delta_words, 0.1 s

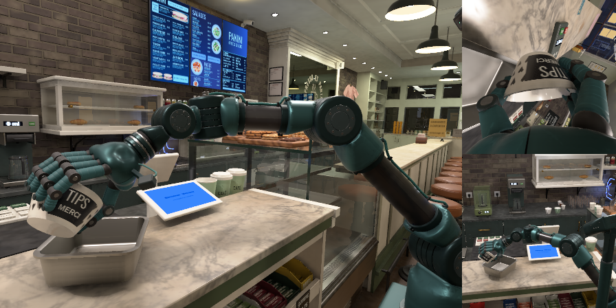R -278 153 462, -65 59 -49, -27 -77 -57, 86, tips 0 -53 144, 35 39 147, 12 49 147, -12 53 146, -35 50 146. Camera 301, 0 12 99, 100 -3 0

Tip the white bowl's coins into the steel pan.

R left 1 down 2 away 6 tipnear 8 cw 5 tipright 3 close 15t500519501i500500500m500488500r500483501l500489500
